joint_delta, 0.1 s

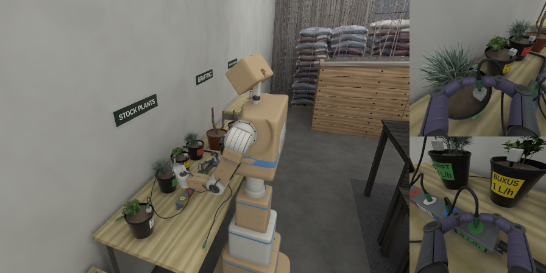R joints -5 -3 20 73 -44 -6 71, 435 -189 68, 81 46 -36, 49 -87 1, 7, tips 0 -14 129, 0 9 131. L joints 18 -9 0 70 -38 -23 81, 543 14 193, 67 -66 -33, -71 -71 -1, 7, tips 0 14 130, 0 -9 131. Torso joints 655. Base. Camera -212 1092 983, 39 -82 -42, -91 -40 -5

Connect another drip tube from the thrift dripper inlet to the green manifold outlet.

R505503499484502508494493t500506496i500489493 L502501499487504509494493t500493496i500511494
